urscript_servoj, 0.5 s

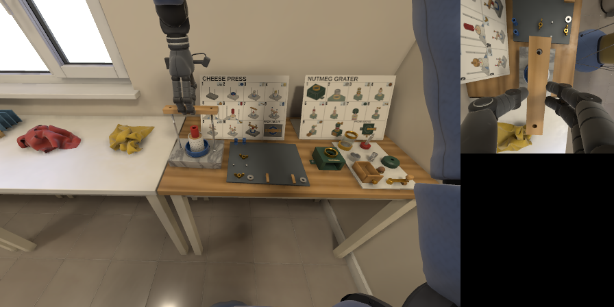R joints 133 10 -114 98 -70 40 5, 708 73 1069, -2 -1 -100, -98 18 2, 30, tips 0 -28 176, 15 25 178, -15 25 178. Torso joints 527. Base. Head -6 42. Camera 139 -11 1349, 73 -8 -68, -11 -99 0
servoj([2.3214, 0.1798, -1.9982, 1.7038, -1.2164, 0.7068, 0.0941])
rq_move(205)
set_thumb([0.000, -0.028, 0.176])
set_index([0.015, 0.025, 0.178])
set_middle([-0.015, 0.025, 0.178])
set_torso([0.527])
set_base([0.000, 0.000, 0.0000])
set_head([-0.1055, 0.7380])

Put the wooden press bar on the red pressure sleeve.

servoj([2.3123, 0.1800, -1.9978, 1.7069, -1.2124, 0.6979, 0.0991])
rq_move(230)
set_thumb([0.000, -0.008, 0.169])
set_index([0.015, 0.010, 0.173])
set_middle([-0.015, 0.010, 0.172])
set_base([0.000, 0.000, 0.0003])
